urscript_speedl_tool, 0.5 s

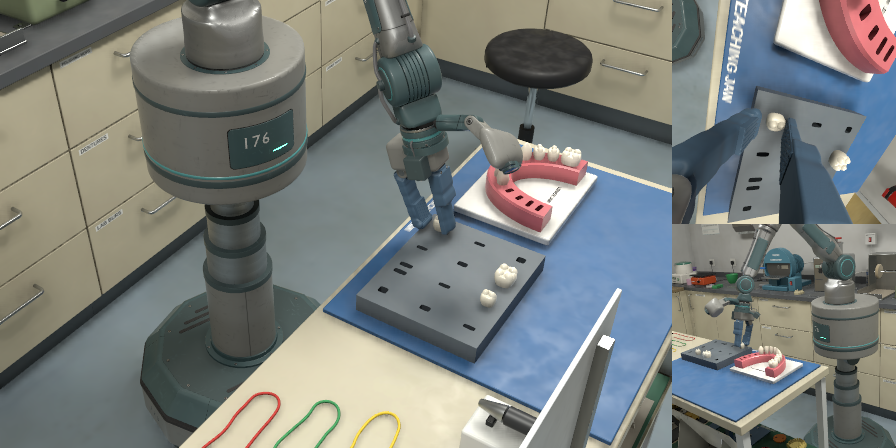R 169 828 1073, 26 95 -17, 79 -31 -53, 29. Base. Camera 1767, 0 61 79, 100 0 0

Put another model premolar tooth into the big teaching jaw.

speedl(in_tool([-0.001, -0.003, 0.004, 0.00, 0.00, 0.00]), a=5)
rq_move(212)
set_base([0.000, 0.000, 0.000])
